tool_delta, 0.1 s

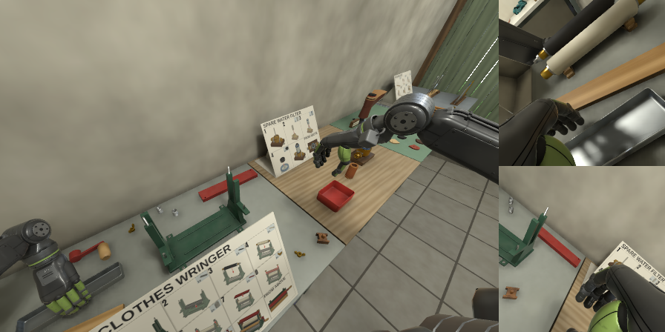R 228 335 397, 0 100 0, -63 0 78, 35, tips 15 22 124, 21 72 125, 4 72 125, -13 73 122, -28 75 109. L -532 634 163, -5 100 6, -63 -8 77, 76, tips 15 -1 124, 21 -92 125, 4 -92 125, -12 -93 122, -27 -94 107. Base. Head -14 40. Camera 670, 0 64 77, 100 0 0

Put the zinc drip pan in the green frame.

R500500500t500500500i500500500m500500500r500500500l500500500 L500499511500500500499t500500500i500500500m500500500l500500500 B500500500
